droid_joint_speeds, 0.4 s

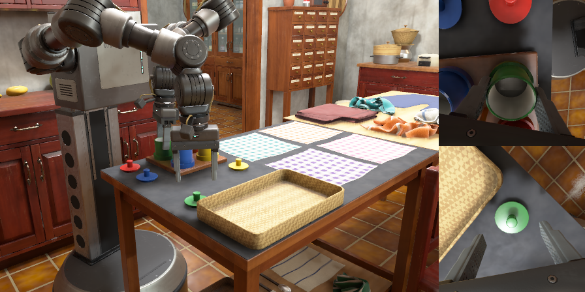R joints 108 15 -130 73 -60 26 -163, 631 -222 76, 0 0 -100, -74 -67 0, 75. L joints 111 -9 -113 116 -52 7 94, 347 -48 65, -5 -8 -100, -87 50 0, 59. Torso joints 642. Base. Camera 1182 -866 418, -57 76 -30, 80 59 -1

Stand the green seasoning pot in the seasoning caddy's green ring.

[0.00, 0.00, 0.00, 0.00, 0.00, 0.00, 0.00, 0.32, 0.00, 0.00, 0.00, 0.00, 0.00, 0.00, 0.00, 0.32, 0.000, 0.000, 0.000, 0.000]
